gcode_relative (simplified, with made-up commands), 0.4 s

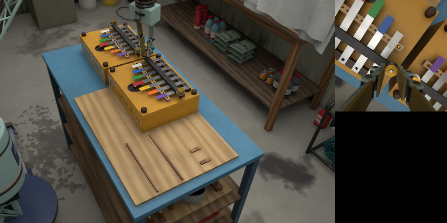R 856 28 183, 0 0 -100, -45 89 0, 30. Base. Camera 206 -1215 1072, 39 62 -68, 86 -51 3

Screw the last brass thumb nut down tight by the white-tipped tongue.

G91 G1 X0.0 Y0.0 Z0.0 A0.0 B0.0 C0.1 S45.1
